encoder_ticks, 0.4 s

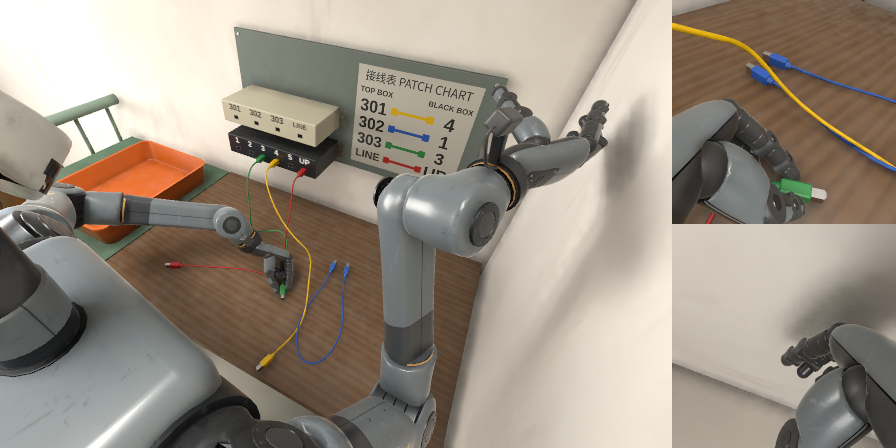R joints 39 17 0 132 -17 -78 124, 565 -267 581, 89 37 26, 40 -91 -12, 96, tips 17 -13 122, 29 106 123, 6 107 125, -18 107 121. L joints 22 68 -49 103 -85 39 -166, 438 118 15, -38 -49 -79, -92 33 23, 2, tips 16 -32 124, 24 -58 126, 6 -44 75, -13 -40 67. Torso joints 602. Base. Camera 81 -277 733, 61 40 -68, 58 -81 5
2488,2246,2045,3552,1856,1159,3460,96,17,-13,122,29,106,123,6,107,125,-18,107,121,2300,2827,1492,3222,1084,2488,157,2,16,-32,124,24,-58,126,6,-44,75,-13,-40,67,602,0,0,2048

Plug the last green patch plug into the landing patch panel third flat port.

2488,2246,2045,3552,1855,1159,3460,96,17,-13,122,29,106,124,6,107,125,-18,107,121,2300,2827,1492,3222,1085,2488,157,0,18,-50,119,23,-40,119,6,-44,70,-13,-40,62,602,0,0,2048
